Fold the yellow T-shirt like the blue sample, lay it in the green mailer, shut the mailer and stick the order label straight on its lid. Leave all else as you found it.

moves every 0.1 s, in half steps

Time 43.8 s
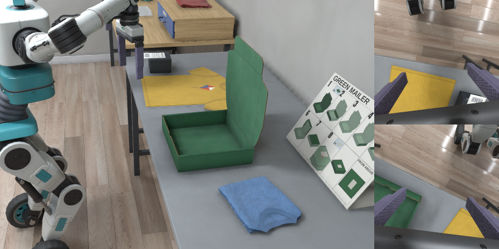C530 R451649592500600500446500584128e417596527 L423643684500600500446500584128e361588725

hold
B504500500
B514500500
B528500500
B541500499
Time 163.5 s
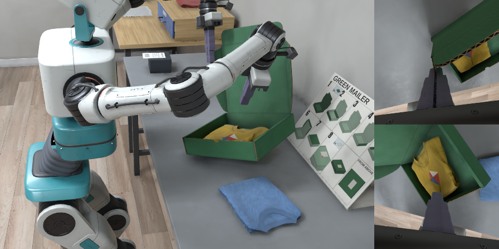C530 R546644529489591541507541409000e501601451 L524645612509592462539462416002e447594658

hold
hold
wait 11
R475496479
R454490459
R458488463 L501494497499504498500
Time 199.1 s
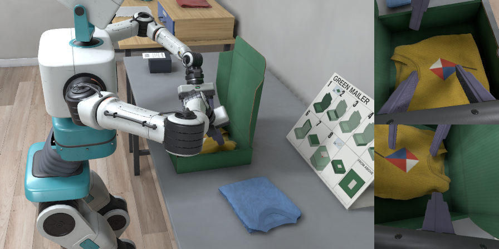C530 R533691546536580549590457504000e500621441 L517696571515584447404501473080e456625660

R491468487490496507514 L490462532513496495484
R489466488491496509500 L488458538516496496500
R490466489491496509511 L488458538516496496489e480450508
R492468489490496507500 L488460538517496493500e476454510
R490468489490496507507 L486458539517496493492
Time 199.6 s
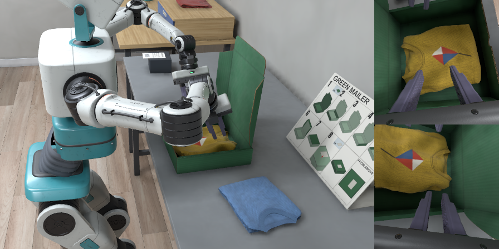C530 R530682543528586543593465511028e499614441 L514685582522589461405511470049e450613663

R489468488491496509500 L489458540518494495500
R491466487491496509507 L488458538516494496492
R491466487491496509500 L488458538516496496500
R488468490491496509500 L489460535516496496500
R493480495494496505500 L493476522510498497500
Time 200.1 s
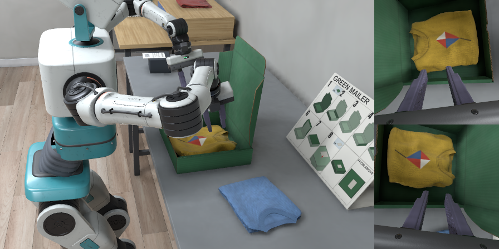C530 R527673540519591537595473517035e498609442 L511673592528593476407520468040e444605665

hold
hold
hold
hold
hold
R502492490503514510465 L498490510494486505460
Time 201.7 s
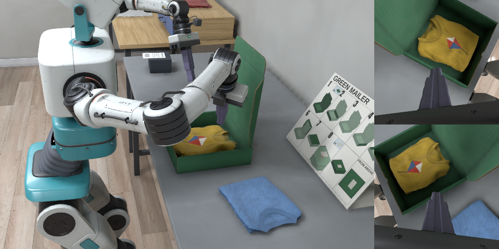C530 R530660527504591542591514461000e491608433 L507660604521591465441483421000e432604671

R507480478507528521500 L496478522486470512500
R511482483505528522500 L502482521487472514500
R518484486503528523500 L510486519486474516500
R522488491502526521500 L515488519487474518500
R519488490502526521500 L515488519487472518500
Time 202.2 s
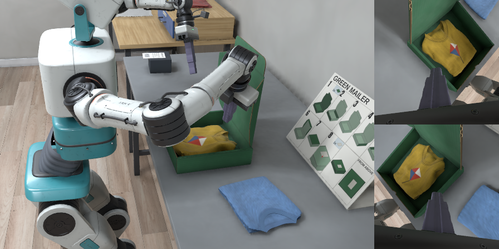C530 R534656523497589546573533440000e491608433 L509655610518589458468465412000e430605672

R519488490501526524500 L513488520487472518500
R521488489501526524500 L513486520487474518500
R522488491502526521500 L513486520489474517500
R519486490502526521500 L515488519488472515500
R519486490503526523500 L515486519486472516500
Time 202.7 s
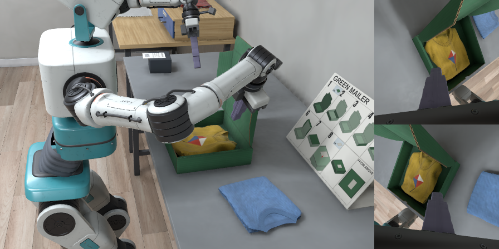C530 R540652520489586550546549426000e493608435 L513652616516586451499451413000e431605671

R522486491503526523500 L516486521487474518500e506492495
R521486489502526521500e506490511 L516486521489474517500
R519488490502524521500 L512486519488474515500
R512490493502516512500 L507492512491484509500
hold
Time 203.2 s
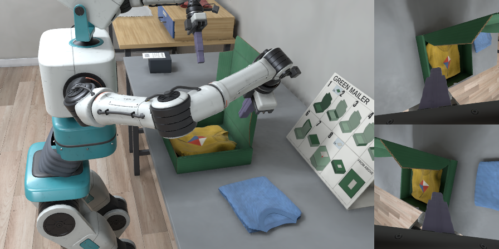C530 R544649517485583554521556420000e494607438 L516649620515583446523444421000e433604670

R500500500
hold
R504500503498500501500 L504500500500500500500
R523496509501508506500 L522496504496492505500
R541492514504514512500 L543492509491486509500
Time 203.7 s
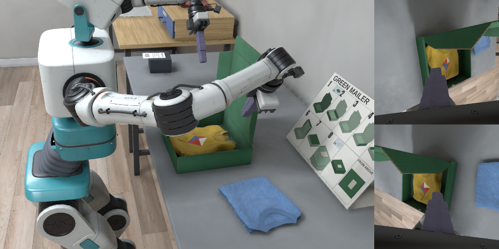C530 R547648519485582555517557420000e496606439 L519648621515582444527442423000e434604669

R550490519506518515500 L553490511489482510500
R550490519504518516500 L554490512489482510500
R550488519503518514500 L553488511489482508500
R548488518505516513500 L549490508489484508500
R529494521504510507500 L535494498494490505500
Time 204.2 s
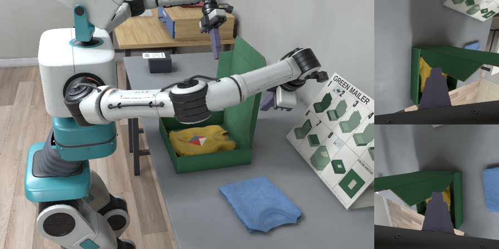C530 R561645524482577561496562421000e504606453 L533645623516577438544438435000e447604663

R508498523501504502500 L519498485
R499498523 L512498480
R499498523 L511500478
R499500523 L511500478
R499500523 L510500481
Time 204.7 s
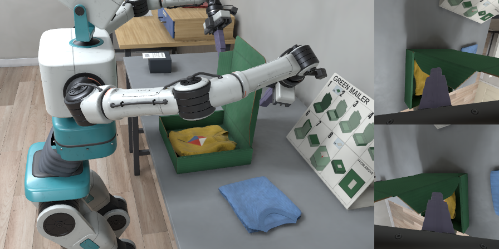C530 R561645530483577562495562421000e505606457 L537645618517577439544439435000e451604660

L505500488
R500500504
L500500500
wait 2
R496500502 L498498496498498501500
R492500502 L496498493
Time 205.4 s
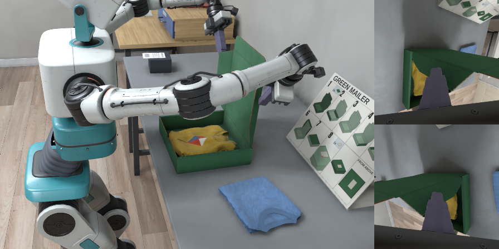C530 R560645532483577562495562421000e506606457 L537645616517577438545438436000e451604659

R490498503 L495498491
R491498505 L495498491
R492500506 L494500489497500499500
R490500507 L493500488
R489498508 L494500489500500500500e494490501
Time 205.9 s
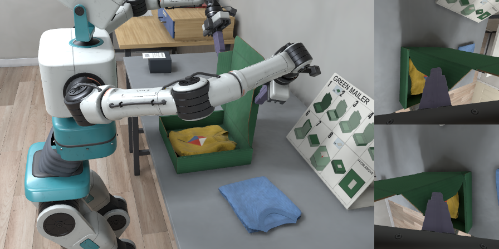C530 R558645533483577562495562421000e505606455 L535645613518576437545437436000e450604661

R490498507 L496498488
R492500506 L498498488
R493500508 L499500489
R491500509 L498500488
R492500511 L498500488
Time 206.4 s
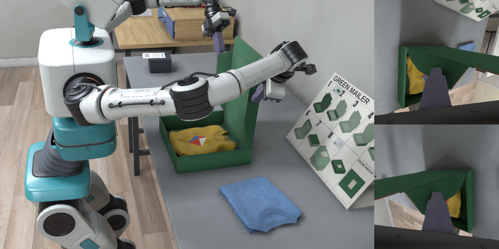C530 R555645535483577561495562421000e504605454 L535645610517576438545438436000e449602660

R492500511 L500500487
R493500513 L500500487
R495500512e499492503 L502500486
R496500514 L502500487
R496500514 L504500486
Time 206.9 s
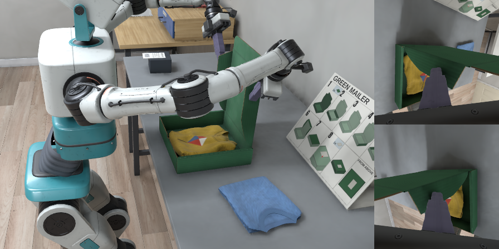C530 R554645539483577561495562421000e504604455 L535644607517576438545438436000e449602660

R496500514 L504500486
hold
R500500504
hold
hold
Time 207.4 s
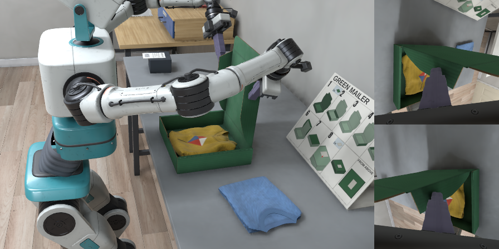C530 R554645540483577561495562421000e504604456 L535644606517576438545438436000e450602659

R493502499503500501500 L494500497
R483504498 L486502494
R477504494 L479504491
R474506493 L476506492
R471508493 L471508493
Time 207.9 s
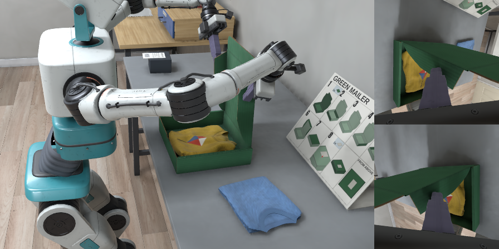C530 R548646539483576562495562422000e502604451 L530645604518576438545438436000e446602662

R469510492 L470510491
R469512492 L470510491
R471512493 L470512491
R471512493 L471514493
R471514493 L470514491
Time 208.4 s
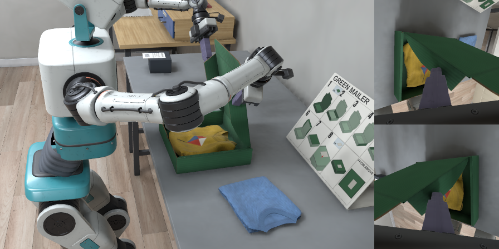C530 R540649536483576562495562422000e498606443 L522649602518576438545438436000e439603667

R471514493 L470516491
R472516494 L473516492
R472516494 L473516492
R474518493 L473518492
R474518493 L475518491
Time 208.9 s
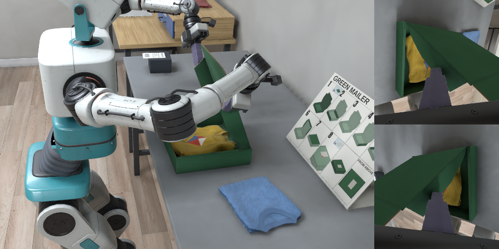C530 R532653534483576562495562422000e494608437 L514653600518576438545438436000e434605670

R474520493 L475520491
R474522493 L476520492
R474522493e484502482 L476522492
R477522494 L478522493
R478522496 L477524494
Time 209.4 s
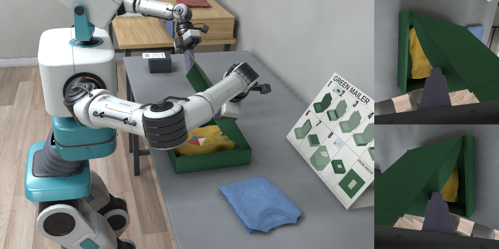C530 R525659532483576562495562422000e490610432 L508659598518576438545438436000e429607673

R479524495 L478524493e487502505
R479524495 L478524493
R481524494 L481524494
R482524496 L483524493
R485520497 L486520494
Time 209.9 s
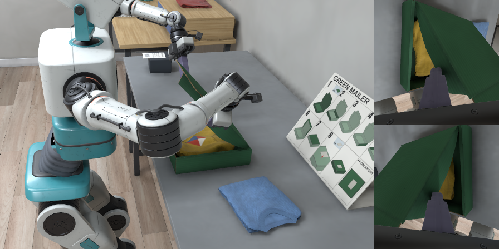C530 R520665531483576562495562422000e488613428 L502665596518576438545438436000e425609674

R487516498 L489516497
R493510499 L495510498
hold
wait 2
R500502500 L499502498
R497506499 L497506499
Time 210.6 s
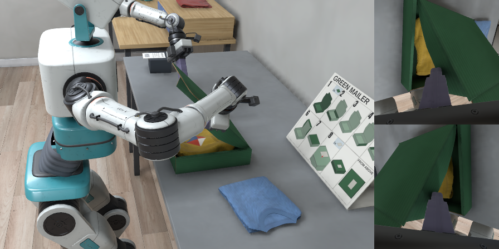C530 R519667531483576562495562422000e487614427 L501667596517576438545438436000e424610675

R495510498 L495510498500502500500
R495512498500502500500 L495510498
R496510500 L494510497
R496510500 L494510497
R496510500 L495512498501500502500
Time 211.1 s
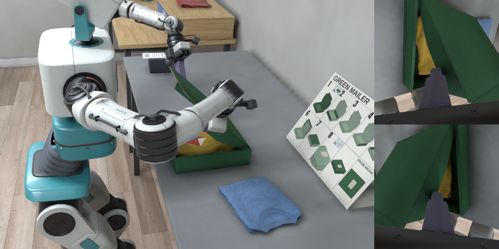C530 R517670530483576562494562422000e486615426 L499669596517576438544438436000e423611675

R496510500 L495512498
R496510500 L495512498
R495510498 L495512498
R495510498 L496510497
R496512500 L496510497
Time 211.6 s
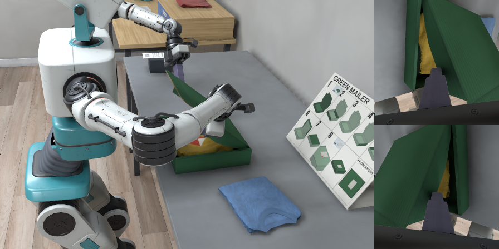C530 R516672530483576562494562422000e485616426 L498672595517577438545438435000e423612676

R496512500 L496510497
R496512500 L496510497
R496512500 L495510498
R496512500 L496510497
R496510500 L496512497
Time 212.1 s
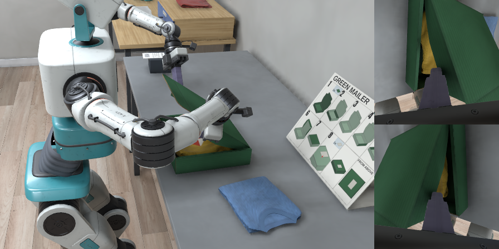C530 R515675529483576562494562422000e485617425 L497675595517577438545438435000e422613676

R496510500 L496512497
R496510500 L496512497
R496510500 L496510497
R496510500 L496510497
R495512498 L496512497
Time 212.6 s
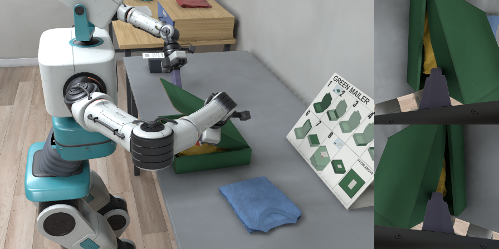C530 R514678529483576562494562422000e484618424 L496678594517577438545438435000e422614676

R496512500 L497512499
R497512499 L497512499
R497512499 L497510499
R496510500 L497510499
R496512500 L497512499
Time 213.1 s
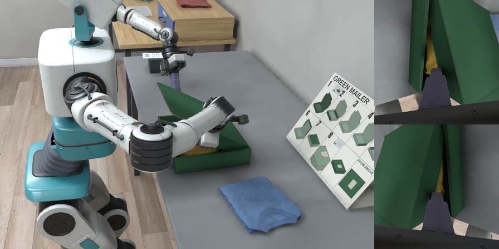C530 R513681529483576562494562422000e484619424 L495681594517577438545438435000e422615676

R496512500 L496512497
R498512501 L496512497
R498510501 L497510499
R498510501 L497510499
R497512499 L497512499
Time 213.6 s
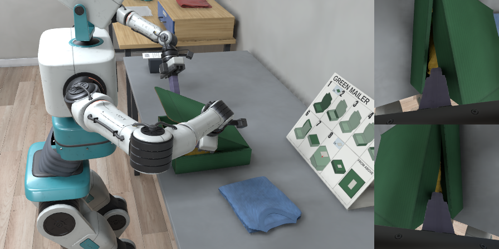C530 R512684529483576562494562422000e484620424 L494684594517577438545438435000e421616677

R497512499 L499512498
R498512501 L499512498
R498512501 L499512498
R498512501 L499512498
R498510501 L497510499
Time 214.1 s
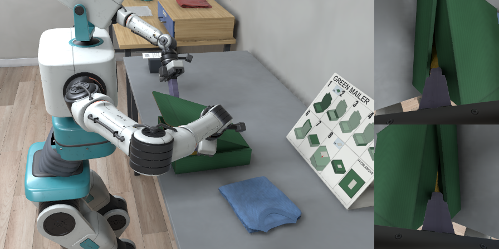C530 R511687528483576562494562422000e484621424 L493687594517577438545438435000e422617677

R497510499 L497510499e502496499
R497512499 L497512499
R498512501 L499510498
R498508501 L499508498
hold
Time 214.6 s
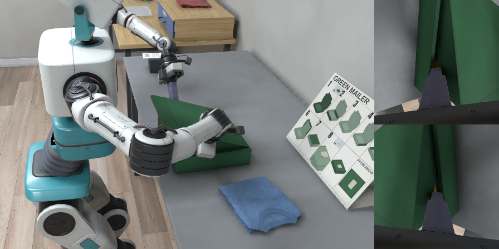C530 R511690528483576562494562422000e484622424 L493690594517577438545438435000e422617677

hold
R502500495 L499498503
R503498492 L497498508
R503498489 L499498512
R503498489 L499498512
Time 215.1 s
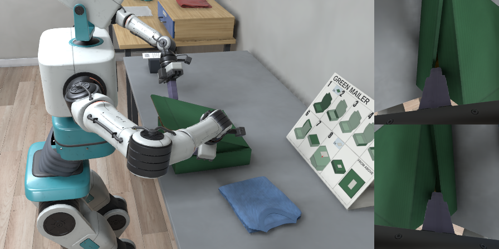C530 R511690526483576562494562422000e483622423 L492689596516577438545438435000e421617677

R503498489 L498498510
R504498491 L497500511
R503498489 L497500511
R501498488503500501510 L499498512502500499500
R491490491514498504507 L510490511506500499500
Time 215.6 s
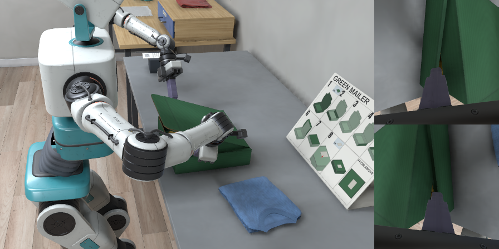C530 R512689523482575564494564424000e480623421 L492689599517577439544439435000e418618678

R478482493523498510509 L521482509510502502500
R476480492529498512500 L525480509513504502500
R476480492532498513503 L525480509513502502500
R476478492532498513500 L525480509514502502500
R475476491531498511513 L525480509514502502500
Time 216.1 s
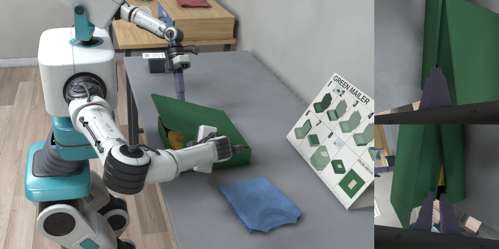C530 R505683521474551582487582444017e472627416 L499683601514584448544448427000e426612675

R475478491531496511500 L528480510513502502500
R475478491532496513504 L526480511513502502500
R477478490532498513500 L525480509512504501500
R477476490532498513505 L525480509512504501500e528472481
R477476490531496511500 L526480511513502502500
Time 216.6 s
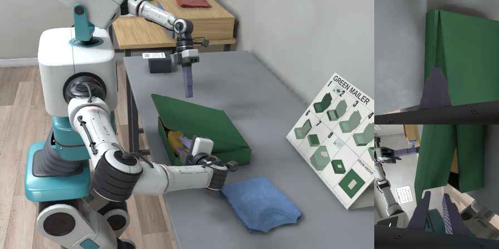C530 R498676519468521592478593471026e467629414 L506678604511590458542458420000e434606670

R476476488531498511504 L526480511514502502500
R476476488532498513500 L525480509513502500500
R478478489529498512500 L525480509512502501500
R487486493517498507500 L514490506507502501500
L505498502
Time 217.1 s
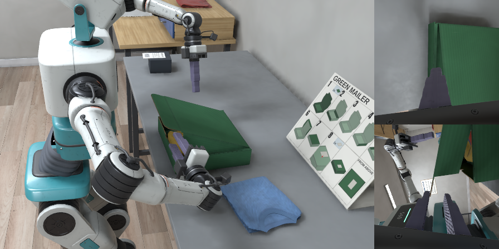C530 R493671516466497594470595492030e467631414 L512673606510594467541466415000e440600665

hold
hold
R497498504 L510502484
R496494509498502501500 L517504468
R496492509499504503500 L521504462501500502500
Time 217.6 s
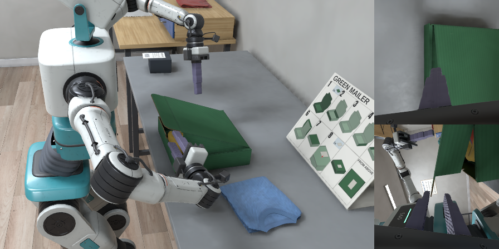C530 R493670517466498594470595491030e467631414 L514674602509594467541466415000e443600663

R494490510499504503500 L523502461
R494490510498504501500 L523502463
R494492510498504501500 L522504464
R494492510497502504500 L521504462
R496492509497502504500 L521504462
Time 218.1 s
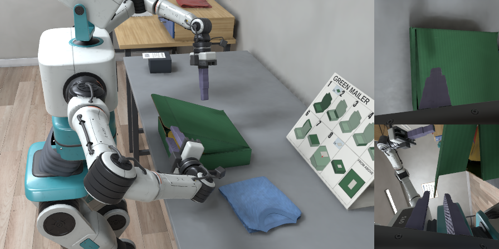C530 R491668520469499595467594491030e464630413 L520675591509594467541467415000e453599656

R495494516 L519508463
R493498522 L514514463
R492500524 L513516464e523498475
R492500524 L513516464
R492500524 L514516463
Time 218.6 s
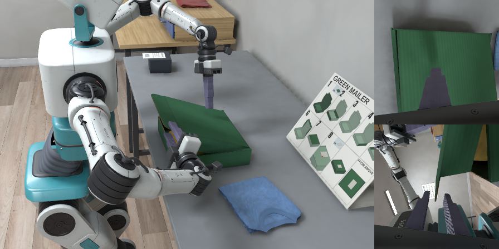C530 R489667526470499595467594491030e465631413 L524679581509594467541467415000e460599649

R494500523 L513516464
R494500523 L513516464
R493500522 L514516466
R496500514 L507510478
hold
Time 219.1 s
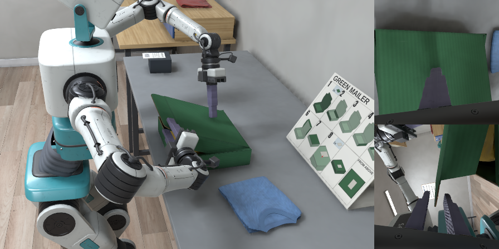C530 R488667531470499595467594491030e468631415 L527682573509594467541467415000e465601642

hold
R500502500500502500493 L501500502
hold
R500500500500500500500
hold
